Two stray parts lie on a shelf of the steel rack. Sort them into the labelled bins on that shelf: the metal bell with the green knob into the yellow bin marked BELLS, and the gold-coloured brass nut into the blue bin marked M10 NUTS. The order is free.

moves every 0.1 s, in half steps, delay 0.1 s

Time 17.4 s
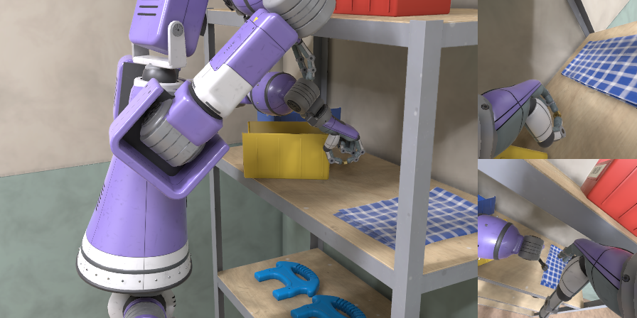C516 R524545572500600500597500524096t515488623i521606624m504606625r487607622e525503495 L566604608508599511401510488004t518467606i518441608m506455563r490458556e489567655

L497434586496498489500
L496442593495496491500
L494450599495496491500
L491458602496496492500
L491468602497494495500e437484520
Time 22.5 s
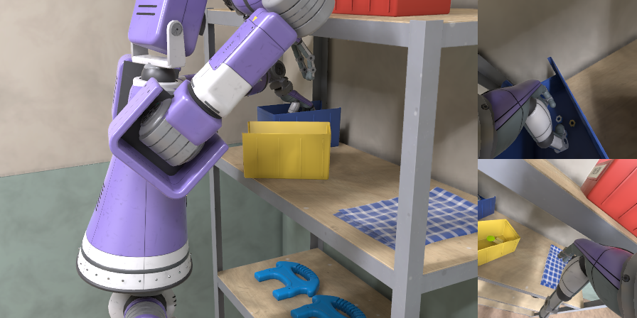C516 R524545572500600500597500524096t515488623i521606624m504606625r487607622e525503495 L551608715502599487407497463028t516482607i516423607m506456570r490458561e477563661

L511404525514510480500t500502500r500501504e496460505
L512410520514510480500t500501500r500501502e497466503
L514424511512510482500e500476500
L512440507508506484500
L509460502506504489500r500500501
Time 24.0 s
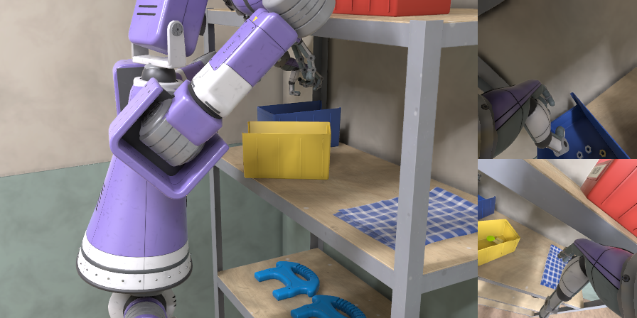C516 R524545572500600500597500524096t515488623i521606624m504606625r487607622e525503495 L555584720520598498406519473031t516484607i516422607m506456574r490460566e476555661

done
